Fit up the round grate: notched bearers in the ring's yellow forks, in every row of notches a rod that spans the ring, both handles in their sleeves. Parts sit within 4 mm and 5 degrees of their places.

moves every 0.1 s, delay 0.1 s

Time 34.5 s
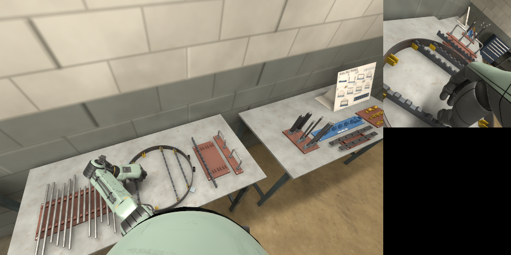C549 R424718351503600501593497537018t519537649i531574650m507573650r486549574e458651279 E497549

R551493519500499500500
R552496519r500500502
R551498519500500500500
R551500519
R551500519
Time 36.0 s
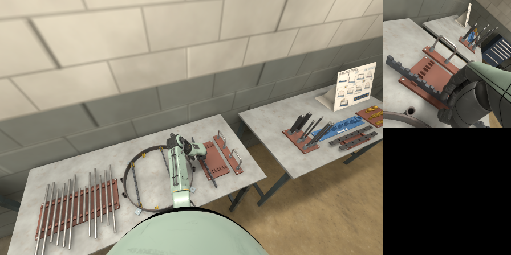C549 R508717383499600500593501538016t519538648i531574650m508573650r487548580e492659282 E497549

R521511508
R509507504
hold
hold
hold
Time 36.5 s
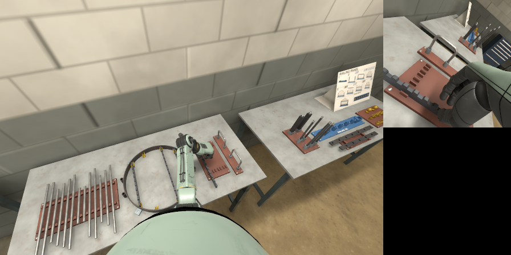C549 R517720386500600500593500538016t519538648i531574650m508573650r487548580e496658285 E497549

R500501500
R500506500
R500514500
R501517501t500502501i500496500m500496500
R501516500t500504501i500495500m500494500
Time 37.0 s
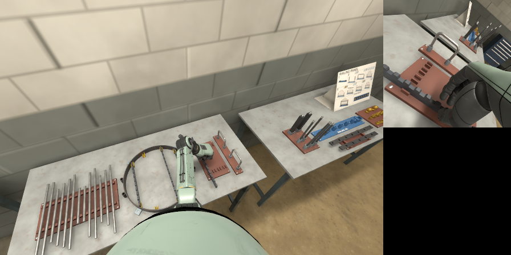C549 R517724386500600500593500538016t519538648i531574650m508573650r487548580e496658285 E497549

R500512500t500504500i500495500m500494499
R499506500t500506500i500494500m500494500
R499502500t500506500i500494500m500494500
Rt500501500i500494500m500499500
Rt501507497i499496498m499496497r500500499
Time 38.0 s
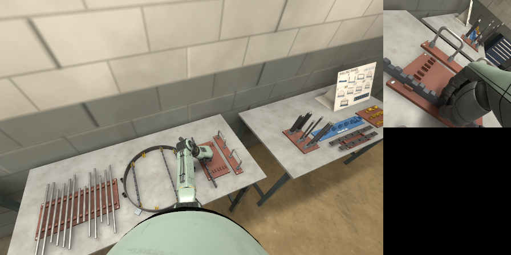C549 R517729386500600500593500538002t519544648i531566650m508566649r487548575e496657286 E497549

R501497500r500501497
R500493500r500501497
R499483500
R498469500t502520493m499490495r500501497
R488466496
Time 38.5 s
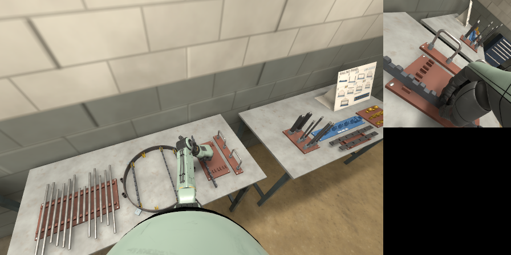C549 R516724386500600500593500538003t519544648i531566650m508566650r487549571e495658285 E497549

R470469488
R456478483r500501498
R451487482
R449494481
R449497481
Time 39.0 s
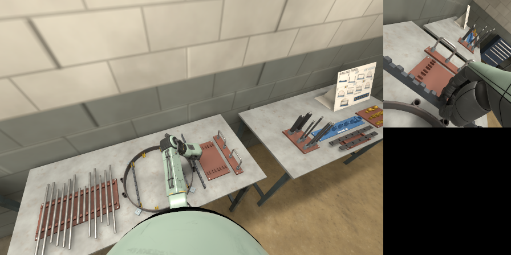C549 R497713378500600501593499538003t519545648i531566650m508566650r486551567e491660279 E497549

R449498482
R449498482
R448498481
R448499481
R449499481
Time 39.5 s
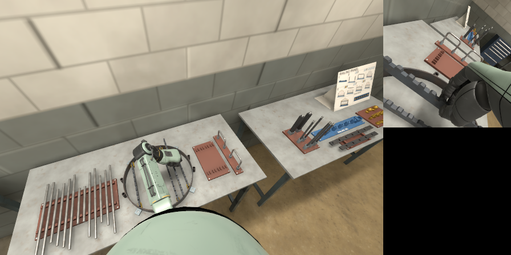C549 R468713368501600501593499538003t519545648i531566650m508566650r486551567e482660276 E497549

R449500481
R450503482
R452507483
R462511486
R476515491
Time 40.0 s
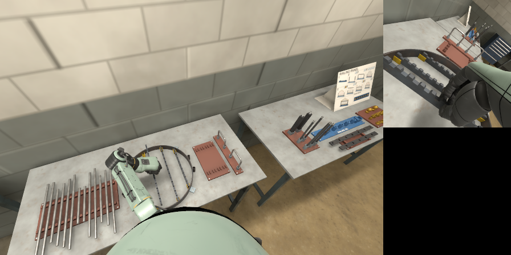C549 R441716358501600501593499538003t519544648i531566650m508566650r486551567e471657276 E497549

R489512495
R497504498
hold
hold
hold
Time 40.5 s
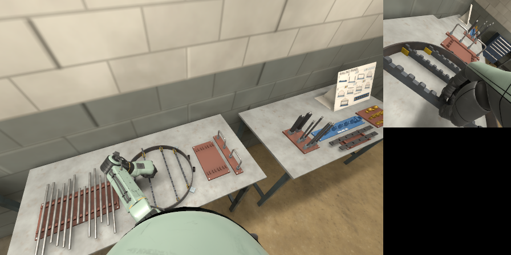C549 R436721356500600500593500538003t519545648i531566650m508566650r486551567e467656277 E497549

R500501501499500498500
R500505502498499495500
R499507501499499496500
R499508500t502519493i498491497m499489494r500501500
R500507500
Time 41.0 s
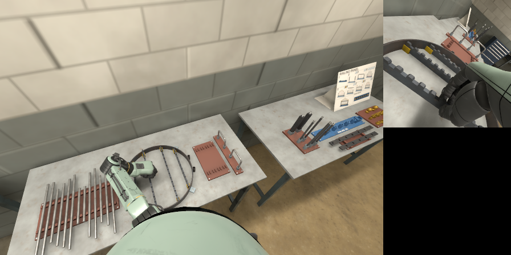C549 R437724356505600499592496538003t519545648i531566650m508566650r486551567e465654279 E497549

R501505499
R499503499
R497501498
R496499498
R496499498
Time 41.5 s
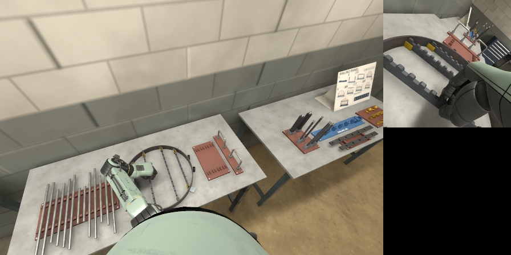C549 R436727356505600499592496538003t519544648i530566650m508566650r486552567e464654279 E497549

R499501499
R501504500
R501505500
R500505501
R500503500
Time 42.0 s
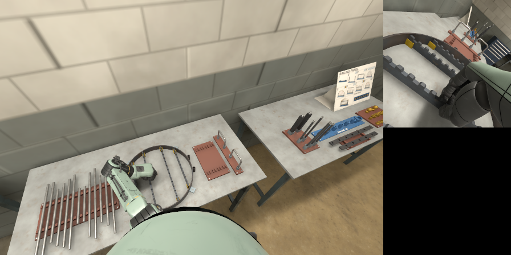C549 R436730356505600499592496538003t519544648i530566650m508566650r486552567e464653280 E497549

R500501500
R500500500
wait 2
Rt501510497i499496498m499494497
Rt501500500i500499500m500499500
R500499499t500499500i500501500m500501500
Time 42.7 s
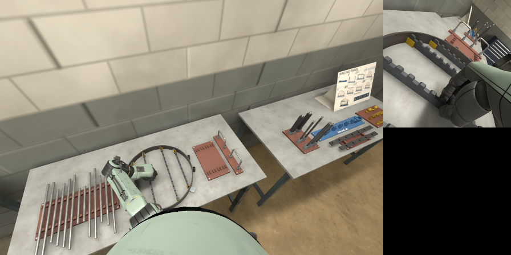C549 R435731356505600499592496538003t519544648i530567650m508566650r486552567e463653281 E497549

hold
Rt500500499i500501500m500501500
R500499500t500499500i500501500
R501494500t500495500i500505500m500505500r500500501
R501488500t500495500i500506500m500507499r500498505
R500480499t500497500i500504500m500505499r500499506
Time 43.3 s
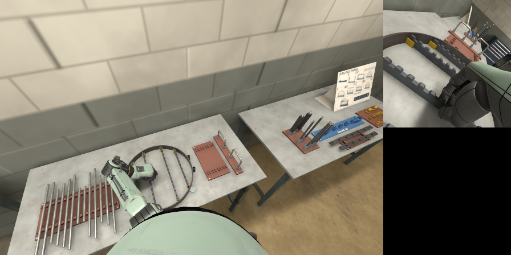C549 R436730356505600499592496538009t519541648i531569650m508569651r486552567e464653280 E497549

R500473500501499500500r500499506
R501466500502498501500r500499506
R501460499503497501500r500498505
R501460499504497501500r500498504
R501464499503497501500r500499503
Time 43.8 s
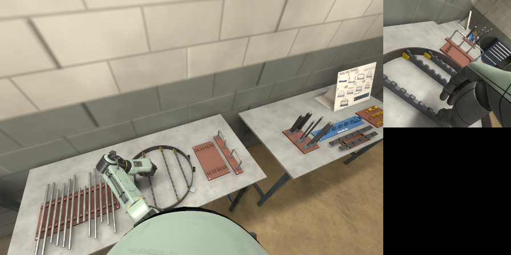C549 R436713356503600502591496541017t519538648i531574650m508574650r487549577e467656276 E497549

R500472500502498501500
R500481500
R500490500
hold
hold
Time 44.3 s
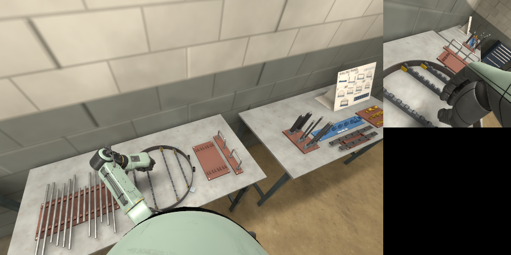C549 R436699356502600506590496543017t519538648i531574650m508574650r487548580e468657274 E497549

hold
B500500504
B500500511
B500500520
B500500527
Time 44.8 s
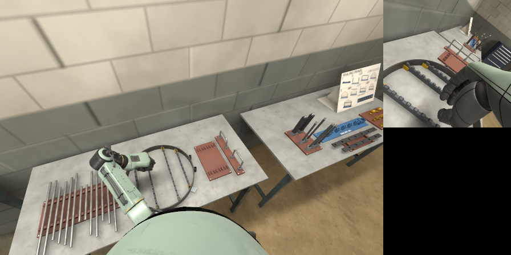C549 R436699356502600506590496543017t519538648i531574650m508574650r487548580e468657275 E497549

R499500499 B500500534
R499500499500499500500 B500500540
R499500500 B500500546
B500500551
B500500556
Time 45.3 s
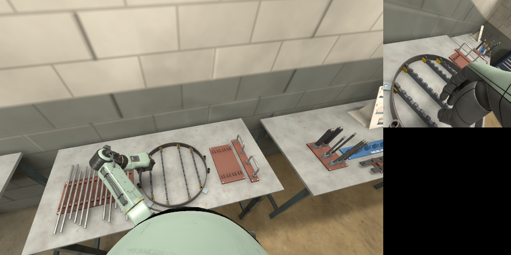C549 R435699356502600506590496544017t519538648i531574650m508574650r487548580e469657275 E497549

B500500559
B500500562
R500500499 B500500564
B500500566
B500500566
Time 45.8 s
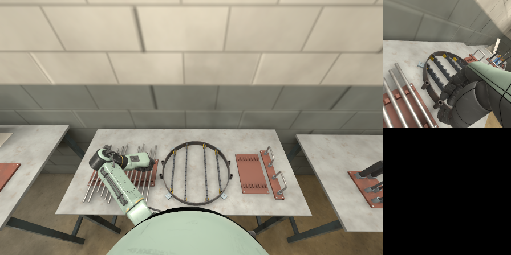C549 R435699356502600506590496544017t519538648i531574650m508574650r487548580e469657275 E497549

B500500564
B500500562
B500500560
B500500556
B500500552
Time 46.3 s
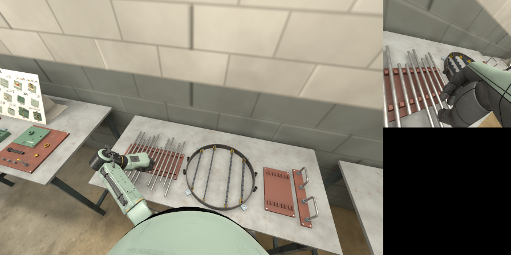C549 R435700356502600506590496544017t519538648i531574650m508574650r487548580e469657275 E497549

B500500546
B500500541
B500500534
B500500527
R501500501 B500500520
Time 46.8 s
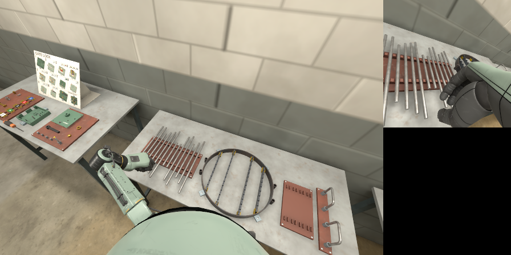C549 R435699356502600506590496544017t519538648i531574650m508574650r487548580e469657275 E497549

B500500513
hold
R501500500
hold
hold
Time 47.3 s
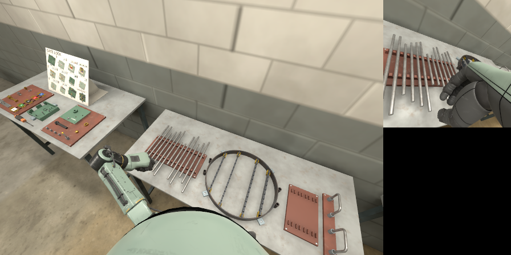C549 R436700356502600506590496544017t519538648i531574650m508574650r487548580e468657274 E497549

hold
R500497509500496500500t500501500m500499500
R499493519499492500500
R499492521498488500500
R500494519498484499500
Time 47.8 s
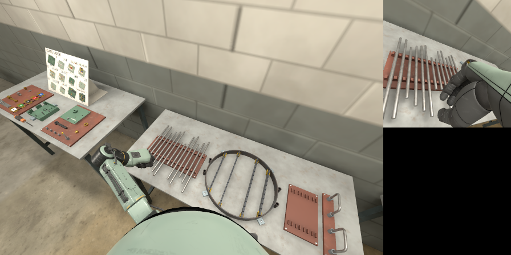C549 R435698361501600504586497552016t519539648i531574650m508573650r487548580e468656276 E497549

R500494517499482500500
R500493515499482500500
R499494515499483500500
R499495516499483500500
R500494516499482500500
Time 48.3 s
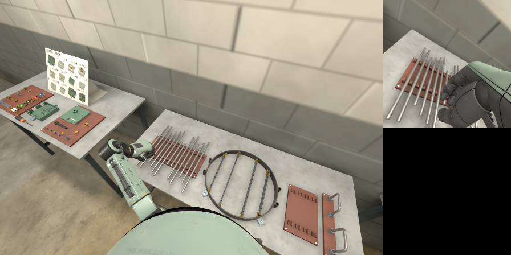C549 R435694371501600501563498577015t519539648i531574650m508573650r487548580e470657278 E497549

R500494515499482500500
R499495515498482500500
R499494516498482500500
R499494516499483500500
R500494516499483500500
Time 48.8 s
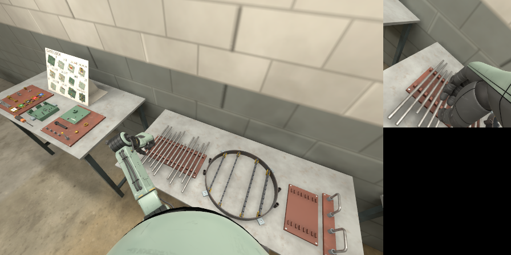C549 R434691379502600498533501594015t519539648i531574650m508573650r487548580e473656281 E497549

R500494516499482500500
R499495515498482500500
R499495515498483500500
R499494516499483500500
R500494516499482500500
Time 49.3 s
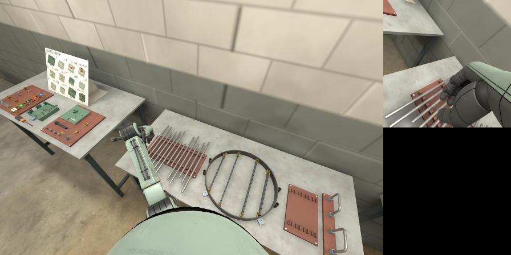C549 R434688388504600495499505600015t519539648i531574650m508573650r487548580e475654287 E497549

R500494515498482500500
R499494516498483500500
R499495516498483500500
R499494515498482500500
R500494515498482500500
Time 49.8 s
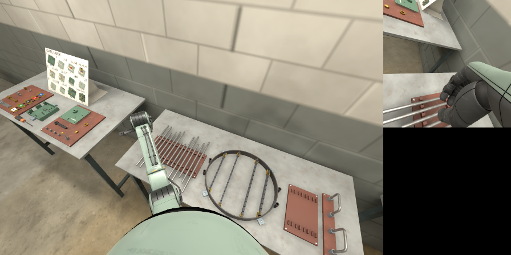C549 R434685397507600493465509593015t519539648i531574650m508573650r487548580e476649296 E497549

R500494516499483500500
R499494516499483500500
R499494515498482500500
R499494515498482500500
R500494516498483500500
